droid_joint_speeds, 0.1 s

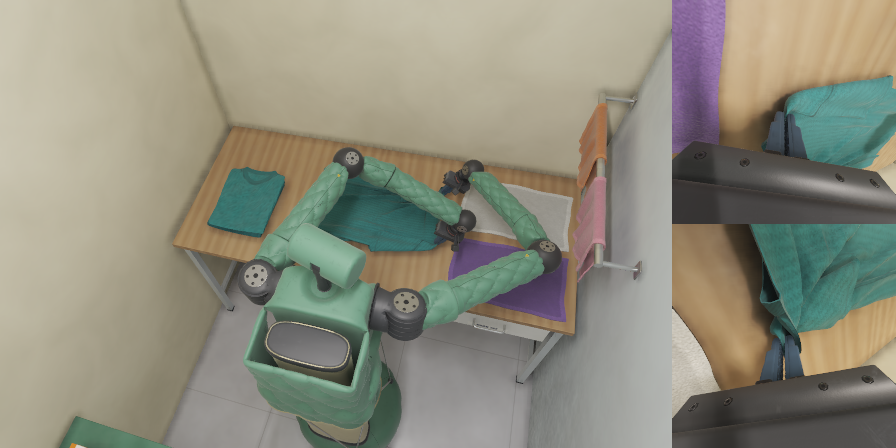R joints 78 53 -91 91 -72 62 -150, 835 -281 861, 1 50 -87, 0 87 50, 5. L joints 98 -15 -115 86 102 -89 96, 575 -297 863, 0 42 -91, 1 91 42, 2. Torso joints 672. Base. Camera -510 -339 2698, 49 22 -84, 27 -96 -10

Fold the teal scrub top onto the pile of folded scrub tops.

[-0.05, 0.03, 0.01, -0.04, 0.01, -0.01, -0.08, 1.00, -0.05, -0.08, 0.00, -0.12, -0.01, -0.02, -0.03, 1.00, -0.001, 0.000, 0.000, 0.00]
